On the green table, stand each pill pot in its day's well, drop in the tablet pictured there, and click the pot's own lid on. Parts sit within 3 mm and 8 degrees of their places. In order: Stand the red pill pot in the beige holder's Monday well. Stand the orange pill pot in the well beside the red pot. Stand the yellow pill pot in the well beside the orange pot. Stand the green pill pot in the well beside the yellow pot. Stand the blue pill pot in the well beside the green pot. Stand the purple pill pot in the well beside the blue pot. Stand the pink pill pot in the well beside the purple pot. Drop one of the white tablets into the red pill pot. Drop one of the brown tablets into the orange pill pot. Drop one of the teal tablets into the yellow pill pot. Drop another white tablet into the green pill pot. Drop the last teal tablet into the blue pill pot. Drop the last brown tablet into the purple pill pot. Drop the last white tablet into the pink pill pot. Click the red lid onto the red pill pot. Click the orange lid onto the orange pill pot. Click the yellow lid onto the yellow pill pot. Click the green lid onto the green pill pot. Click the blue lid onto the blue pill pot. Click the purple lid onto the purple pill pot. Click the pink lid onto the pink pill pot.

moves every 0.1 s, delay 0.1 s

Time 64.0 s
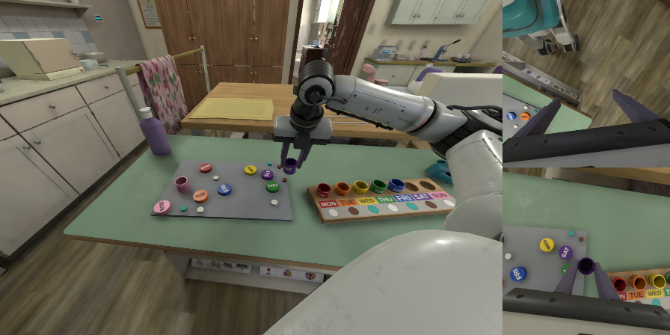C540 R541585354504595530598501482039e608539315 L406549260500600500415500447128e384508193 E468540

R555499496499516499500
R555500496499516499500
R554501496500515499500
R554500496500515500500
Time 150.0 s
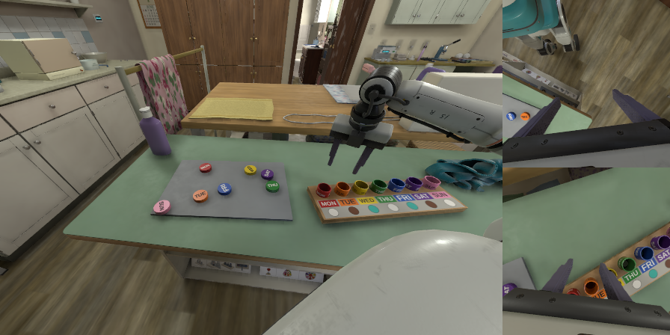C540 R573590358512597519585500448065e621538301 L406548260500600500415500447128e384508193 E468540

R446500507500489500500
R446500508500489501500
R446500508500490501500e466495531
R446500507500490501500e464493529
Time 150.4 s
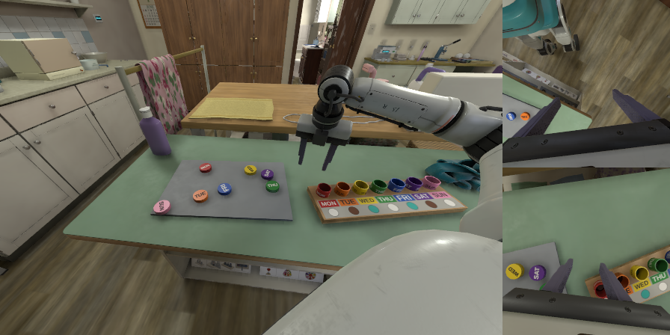C540 R549590361509598520593500462065e607537316 L406548260500600500415500447128e384508193 E468540

R446499507500490500500
R446500507500490500500
R445500507500490501500
R446500507501490501500
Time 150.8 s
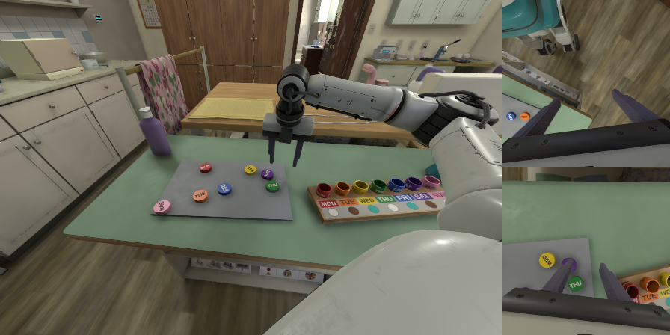C540 R525590364506598521597499476065e589535328 L406548260500600500415500447128e384508193 E468540

R446500507501491501500
R446500507500492501500
R446500507500492500500
R446500507501492500500
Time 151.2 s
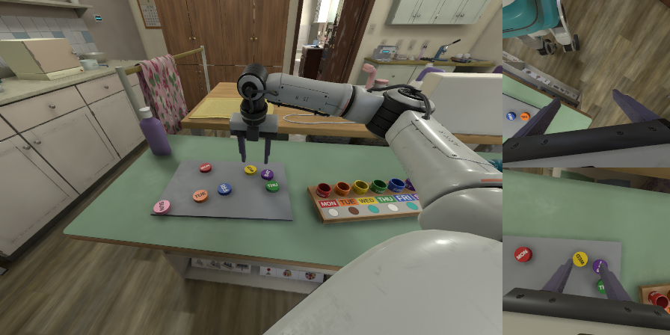C540 R501590367503598521599500490065e568534333 L406548260500600500415500447128e384508193 E468540

R446501507501493501500
R446501507501493501500
R448504507501494501500
R451507507501495501500
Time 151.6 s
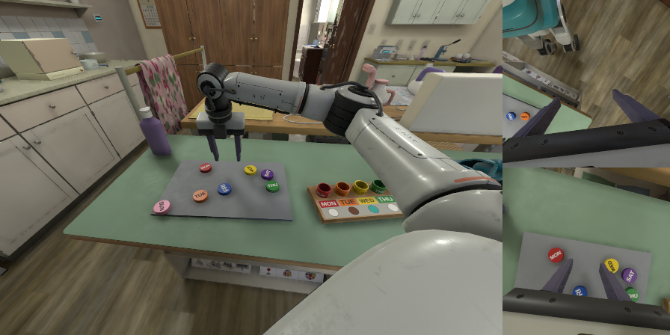C540 R477590370500598522600499501065e545534333 L406548260500600500415500447128e384508193 E468540

R459512506
R470514505501498500500
R483514503
R493511502
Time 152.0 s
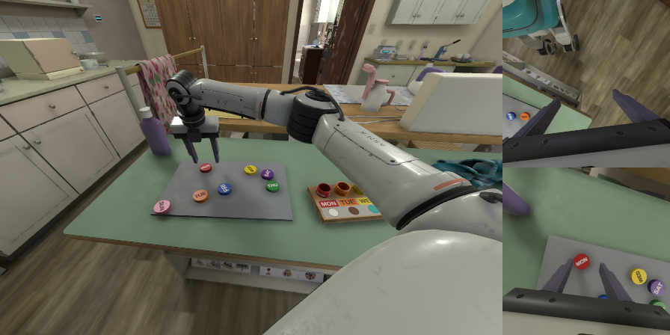C540 R461596372500598522600499505065e530536329 L406548260500600500415500447128e384508193 E468540

R498507501500500501500
hold
hold
hold
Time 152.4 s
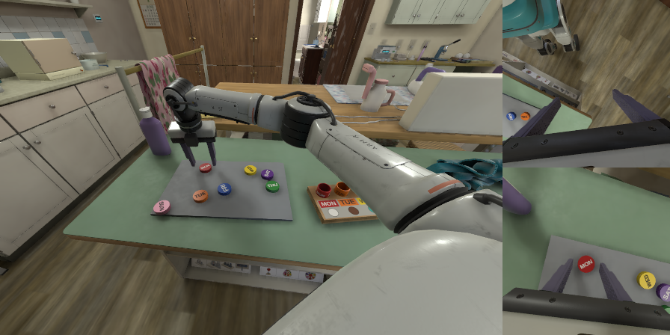C540 R460598372499598522600500505065e530537329 L406548260500600500415500447128e384508193 E468540

R500507501
R500513501
R500514500
R500510500
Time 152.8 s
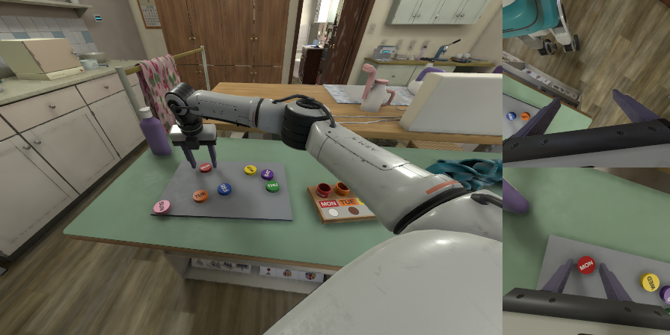C540 R460602372499598522600500505065e530539329 L406548260500600500415500447128e384508193 E468540

R501506500
hold
R500500500
R500500500500500500473
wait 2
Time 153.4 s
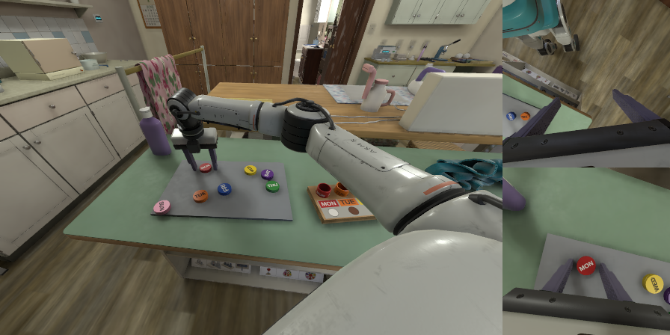C540 R460604372499598522600500505065e531540329 L406548260500600500415500447128e384508193 E468540

hold
hold
hold
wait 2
R503486499
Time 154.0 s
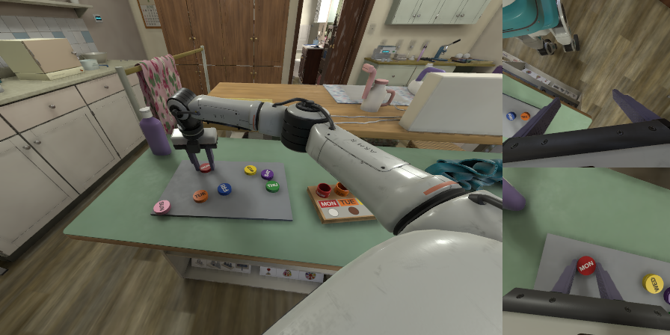C540 R460604372499598522600500505044e531540329 L406548260500600500415500447128e384508193 E468540

R508473497500501500500
R522468493500504500500
R536472488500506500500e538485510
R546480485499509500500e546487509
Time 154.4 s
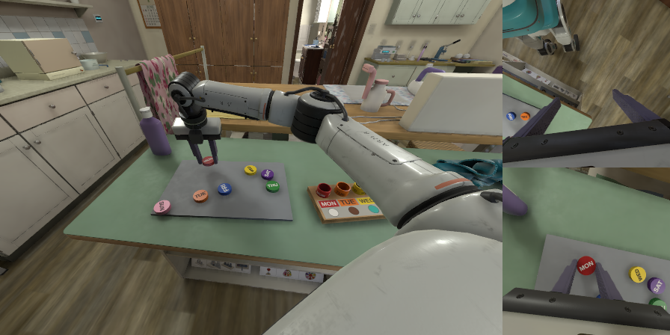C540 R469592369500597523600500500044e541534332 L406549260500600500415500447128e384508193 E468540

R551488484499512500500e549493506
R553495483499515499500
R554499482499516499500
R554501482499517499500
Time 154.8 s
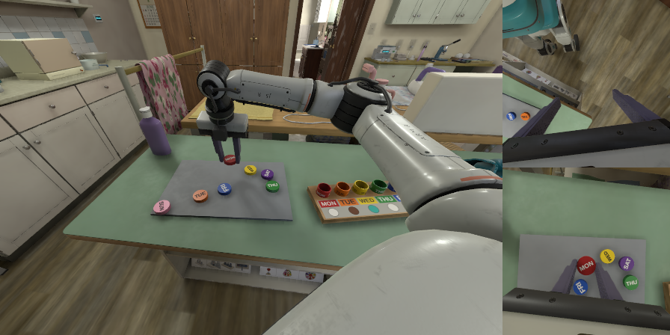C540 R492588362504597523598501480044e563532334 L406548260500600500415500447128e384508193 E468540

R553501482498518499500
R552501482498519499500
R552501483499519499500
R552501483499519499500
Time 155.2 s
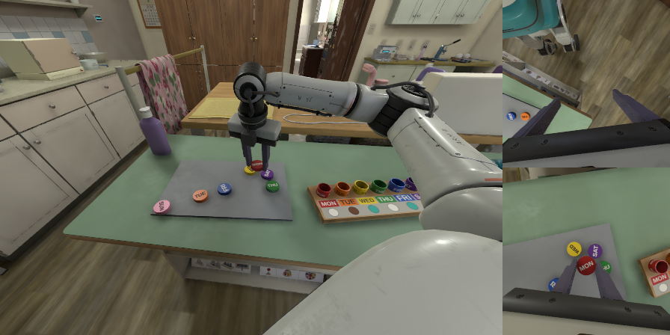C540 R514588355510597520589501454044e582534330 L406548260500600500415500447128e384508193 E468540

R553501482499519499500
R553501482499518500500
R553501482499516500500
R553502483499514499500
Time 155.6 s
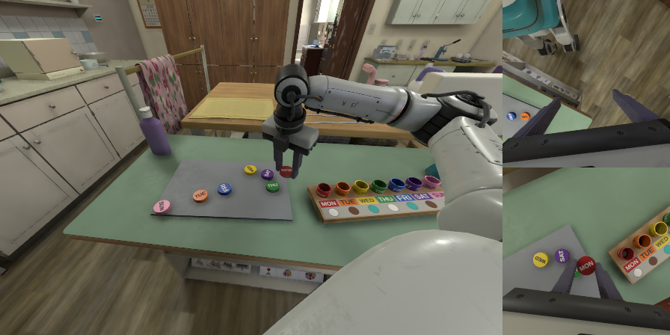C540 R537588347514598517573501432044e601535321 L406548260500600500415500447128e384508193 E468540

R551503483499513499500
R544505486499510499500
R535506489499507499500
R523507492
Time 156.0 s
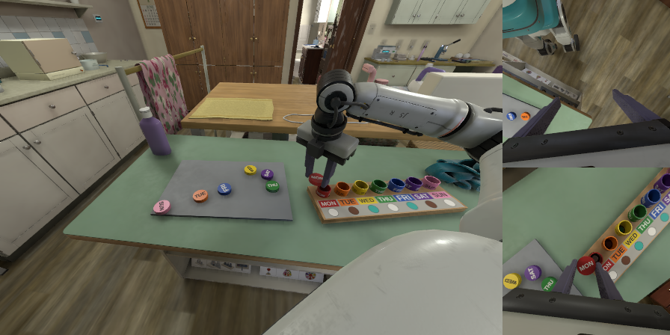C540 R557590341517598514562500422044e616537309 L406548260500600500415500447128e384508193 E468540

R513508495500501500500
R506505498500501500500
hold
hold
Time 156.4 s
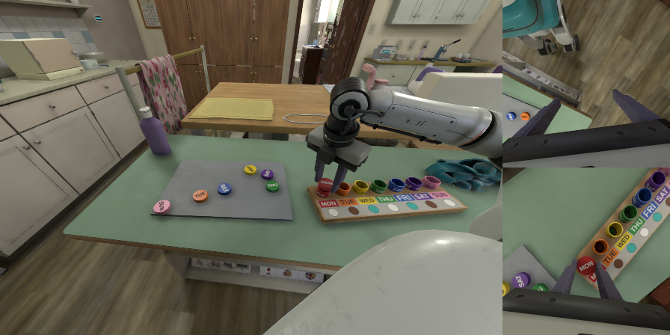C540 R561592340517598513561500421044e619538305 L406548260500600500415500447128e384508193 E468540

hold
R500501500
R500502500
R500504500
R499505500
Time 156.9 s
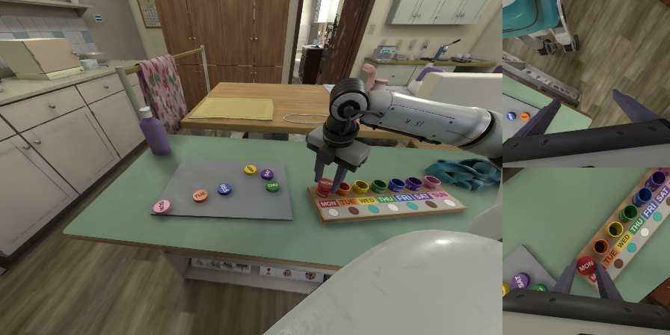C540 R560593340517598513561500421044e619538305 L406548260500600500415500447128e384508193 E468540

R499505500
R500505500
R501506500
R500508500
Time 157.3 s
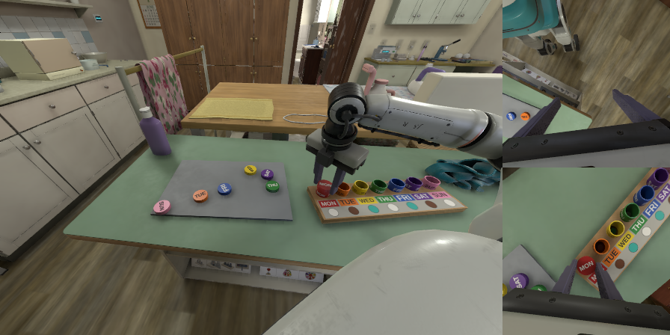C540 R560595340517598513561500421044e619538305 L406548260500600500415500447128e384508193 E468540

R501506499
R501505499
R501508498
R501510498
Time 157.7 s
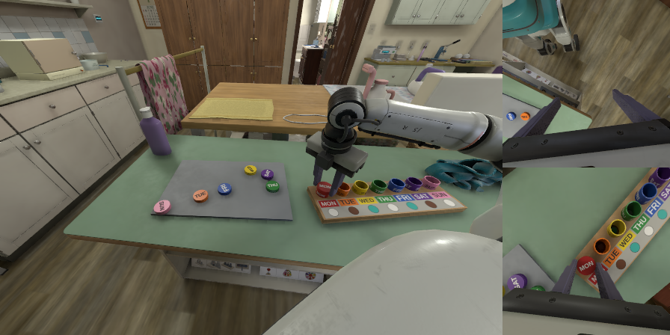C540 R561596340517597514561501421044e619539305 L406548260500600500415500447128e384508194 E468540

R501512498
R501515497
R502516497
R501501501499500500500
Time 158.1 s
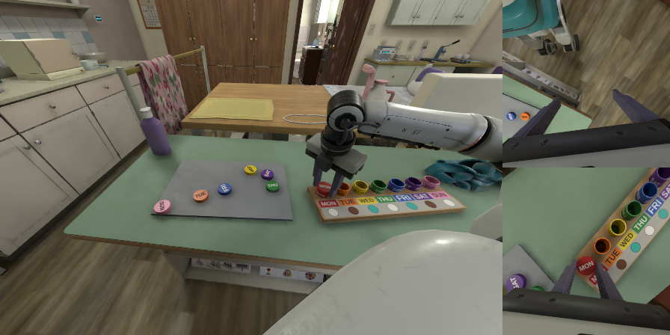C540 R561597340518597516561502421045e620539305 L406549260500600500415500447128e384508194 E468540

hold
hold
hold
R500501499 L500500500
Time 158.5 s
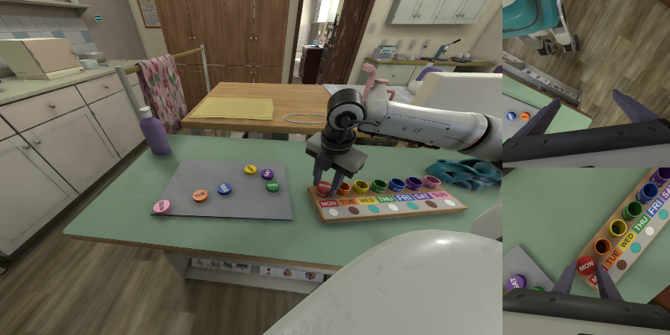C540 R561597340518597515561501421044e619539305 L406548260500600500415500447128e384508193 E468540

hold
R500501499499500500490
R501503498
R501506498
R501508498
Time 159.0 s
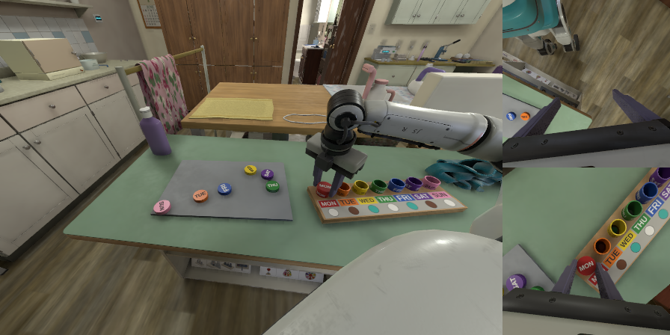C540 R561597340518597515561501421044e619539305 L406548260500600500415500447128e384508193 E468540

R502510497498500500500
R502512497
R502515496
R502517496
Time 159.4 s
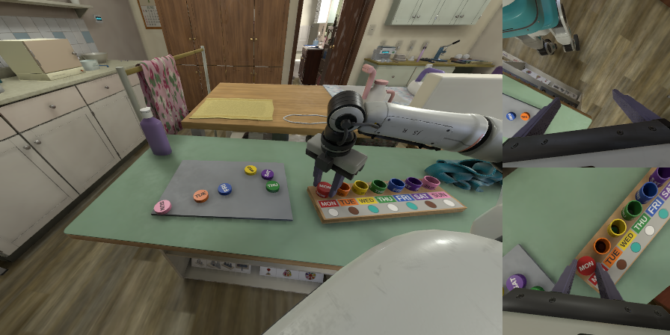C540 R561597340518597516561502421044e620539305 L406549260500600500415500447128e384509194 E468540

R503519495
R503520495
R501501501498500500500
hold
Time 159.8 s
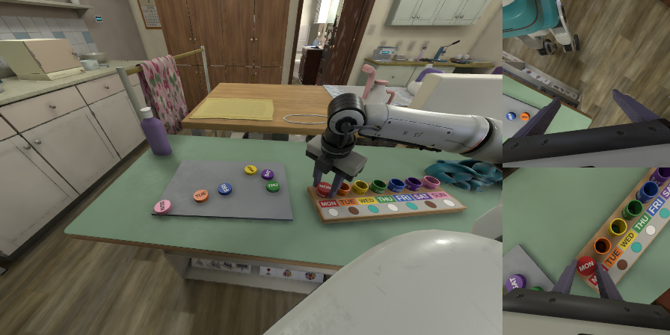C540 R561598339518597516561501421044e619539304 L406549260500600500415500447128e384509193 E468540

hold
hold
hold
R500500500
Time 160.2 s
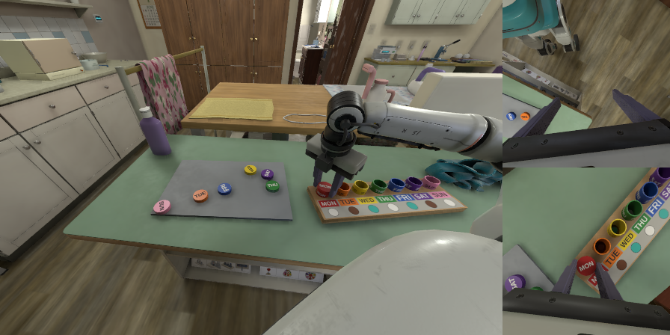C540 R561598340518597515561501421044e619539304 L406548260500600500415500447128e384508193 E468540

R500500499499500501514
R500500499498500501500
R500500500499500500500
hold
